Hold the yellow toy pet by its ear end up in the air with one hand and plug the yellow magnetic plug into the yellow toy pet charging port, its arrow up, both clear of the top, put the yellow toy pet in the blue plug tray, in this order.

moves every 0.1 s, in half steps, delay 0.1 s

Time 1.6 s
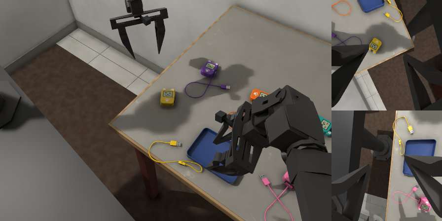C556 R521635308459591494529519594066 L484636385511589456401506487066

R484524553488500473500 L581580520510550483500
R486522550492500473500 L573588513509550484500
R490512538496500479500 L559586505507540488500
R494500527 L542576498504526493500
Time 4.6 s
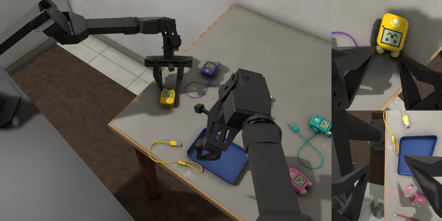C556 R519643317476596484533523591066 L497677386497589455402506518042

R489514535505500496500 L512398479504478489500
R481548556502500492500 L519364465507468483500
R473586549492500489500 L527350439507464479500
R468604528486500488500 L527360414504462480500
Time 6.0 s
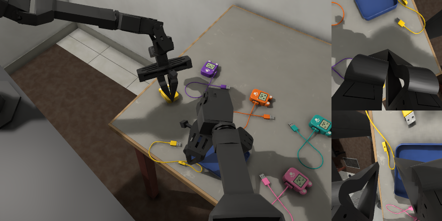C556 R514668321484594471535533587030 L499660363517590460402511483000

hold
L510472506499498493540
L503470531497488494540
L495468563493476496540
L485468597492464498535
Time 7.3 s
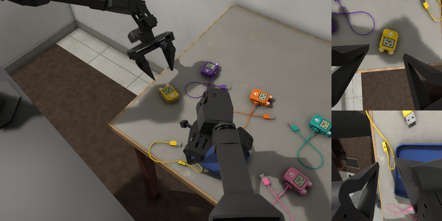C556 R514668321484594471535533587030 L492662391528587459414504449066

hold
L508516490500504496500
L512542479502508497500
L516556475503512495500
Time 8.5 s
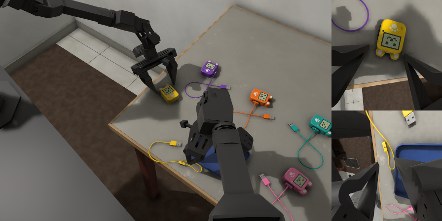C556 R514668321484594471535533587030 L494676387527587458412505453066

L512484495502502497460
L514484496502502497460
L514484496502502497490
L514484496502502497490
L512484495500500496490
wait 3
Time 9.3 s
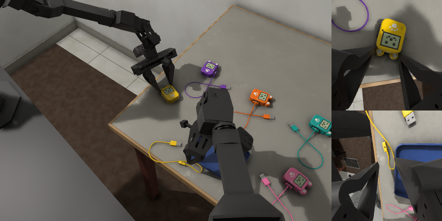C556 R514668321484594471535533587030 L494676387527587458412505453041

hold
L512466495501500494500
R499474511507502499490 L514444492503500490500
R496474507508508498500 L518414480504498489500
R491474504509514496482 L528382465506494485500
R489474503508518493500 L539370442507494483500
R487476507509520491500 L545380420506496485500
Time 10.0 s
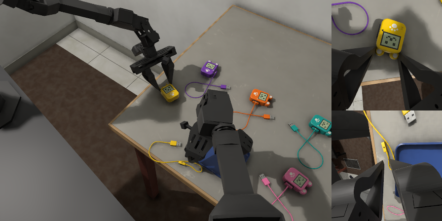C556 R514670320484594471539533586010 L494672386529587459413506451041

R488490505506514494500 L547402403505500487500
R489504503505510496500 L549424392
R494504503504504497500 L548444389
R495504504503500499500 L549456392
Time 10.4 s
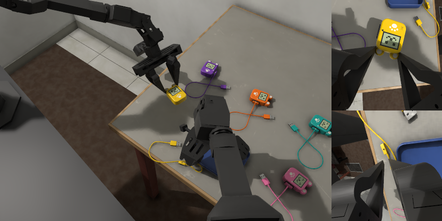C556 R513672319485595473547531582010 L499661373531587461414509450041

L544456421
hold
R494490506 L525462484
hold
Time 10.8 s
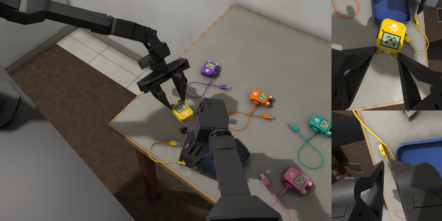C556 R513674319485595472548532582010 L503660358532587462413510451041

hold
R492488507505498503500
R489490508504500505500
R489492508
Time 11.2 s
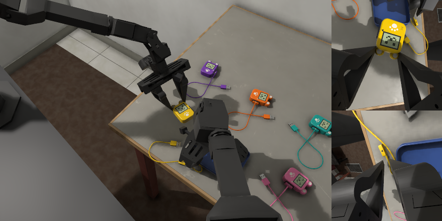C556 R513675319485595473548531582010 L503660358532587462414510451041

R493494505
R494496506
R494494506
hold
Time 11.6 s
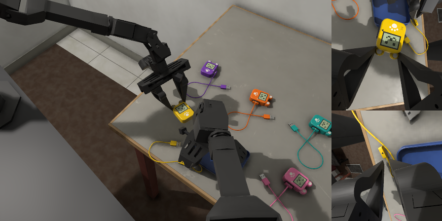C556 R512675319484595473548532582010 L503660358532587462414510451041

hold
hold
R495474509506498501500
R495458513511498501500
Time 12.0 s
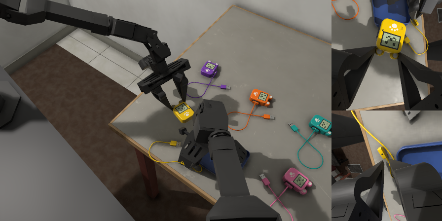C556 R512676319484595473548532582010 L503660358532587462414510451041

R496456516512498500500
R500458516
R499470513508498498500
R498482508505498498500
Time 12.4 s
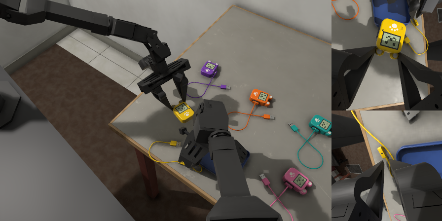C556 R512675319484595474548531582010 L503660358532587462414510451041

R497488505503498499500
R495492504
hold
hold
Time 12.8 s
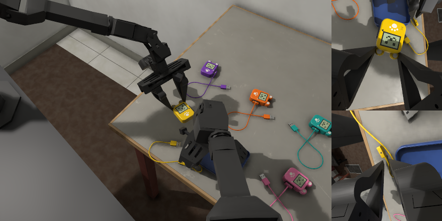C556 R512676319485595474548530582010 L503660358532587462414510451041

R495490504
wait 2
R495490504
R494492503502498501500
R495494502
R495494502502498501503
R495494502502498501503
R495494502502498501497
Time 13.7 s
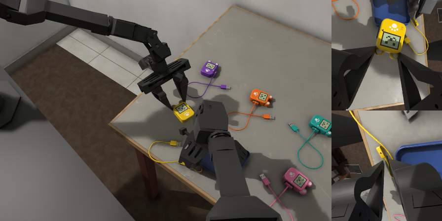C556 R512676319485595474548531582011 L504660358532587462414510451041

hold
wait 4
R494494503
hold
R494494503501498503494
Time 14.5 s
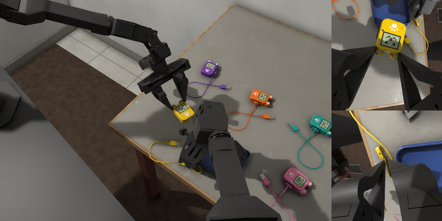C556 R512676319484595473548531582006 L504660358532587462414510451041

hold
hold
hold
hold
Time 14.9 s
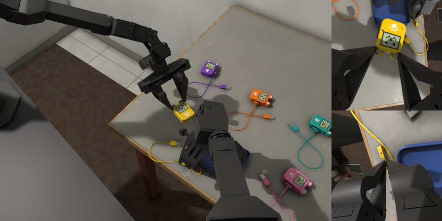C556 R512676319484595473548532582002 L504660358532587462414510451041

hold
R498470503506500501500
R505446503507502499500
R523414499509510496500
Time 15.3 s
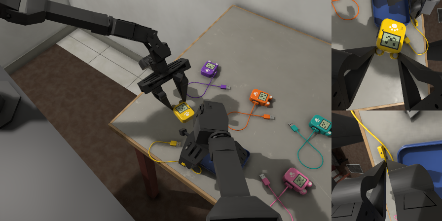C556 R512676319484595473548532582002 L504660358532587462414510451041

R546384503510520490500 L515468497
R572370510512532486500 L515466474502496492500
R593378513511540483500 L515462444504496493500
R605390513511544481500 L517460411507496492500
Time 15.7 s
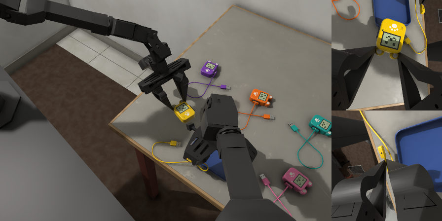C556 R518666318486596475557528577002 L504660358533587463415510449041

R607402514511544481500 L523454385508498490500
R593416522513538484500 L533450374507498483500
R574428532517530486500 L545448378506498481500
R548438533 L558444388504496477500
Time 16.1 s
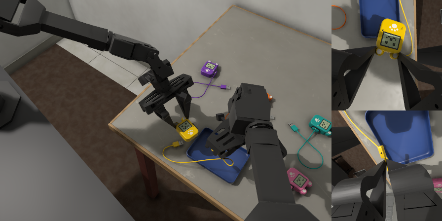C556 R533657318490597478575522562002 L506661342533588467416512447041

R526446528 L567442400503494474500
L564456419501496478500
L556470437499500481500
L543474460499502486500
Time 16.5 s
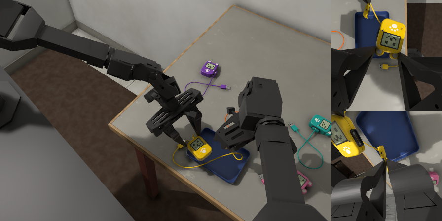C556 R537655320492598482579518559002 L513657327542586469418520446041

R504466514
hold
L517470494
R501466514
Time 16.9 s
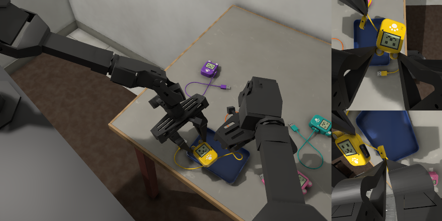C556 R537654320492598482579518559002 L516657324543585469418522447041

R484470512506500501500
R468472508503498502500
R457468503503496504500
R456460501
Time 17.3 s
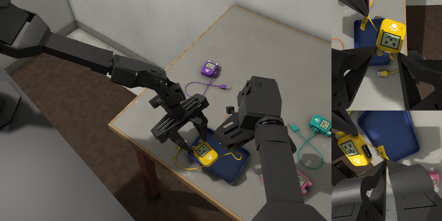C556 R536654320491598481579518559002 L516657324543585469418522447041

R467460502506496501500
hold
hold
hold
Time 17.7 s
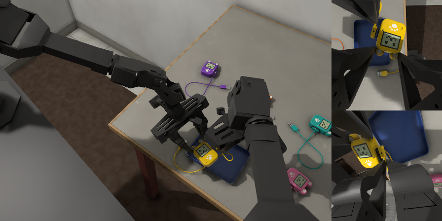C556 R531654319490597480577520560002 L516657324543585469418522447041

R504464505506500497500 L517464498498498492500
R511468501505498496500 L519458499497496489500
R512468500 L521456500
R508468502504498497500
hold
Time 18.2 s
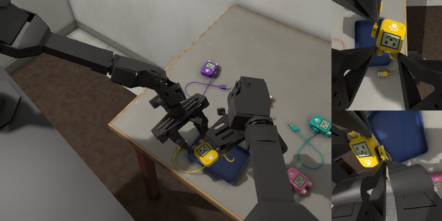C556 R532654319492597479577520561002 L516657324544584469419523446041

L516458500
hold
L516458500496496491500
R502468508509498500500 L519456499
R500468509508496502500 L520456502494494490500
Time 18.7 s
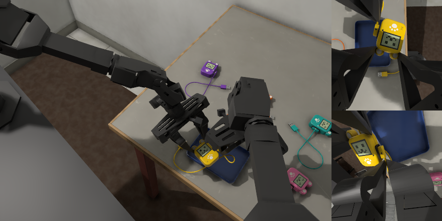C556 R532654318492597478577520561002 L516657324544584469419523446041

R496468507 L521454507
R493468505506496501500 L523452513495494488500
R488468505 L524452518497492489500
R485468506506496501500 L527452522498492487500
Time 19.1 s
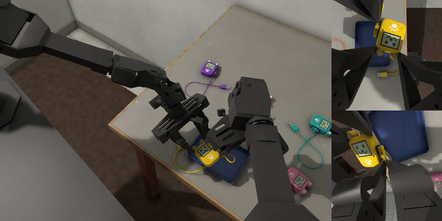C556 R532654318492597478576520561002 L516657324545584469420522445041

R484468505
hold
L525452521
hold
